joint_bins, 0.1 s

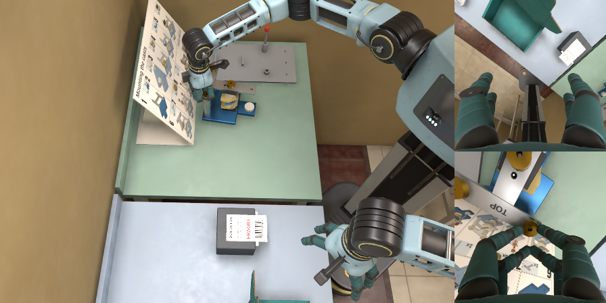R joints 1 80 -10 77 -98 79 95, 388 -592 143, 0 0 -100, 29 96 0, 18, tips 18 -17 130, 19 17 131, -19 5 126, -19 -5 127. L joints 109 14 -94 70 -73 96 -33, 519 32 386, 0 0 -100, 0 -100 0, 112, tips 19 66 131, 19 -66 131, -19 -66 131, -19 66 131. Torso joints 852. Camera 799 17 1139, -31 -35 -88, -78 63 2

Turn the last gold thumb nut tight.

130 126 128 126 126 130 145 8 128 128 128 128 128 128 128 128 128 128 128 128 128 128 128 128 128 128 128 255 128 128 128 128 128 128 128 128 128 128 128 128 128
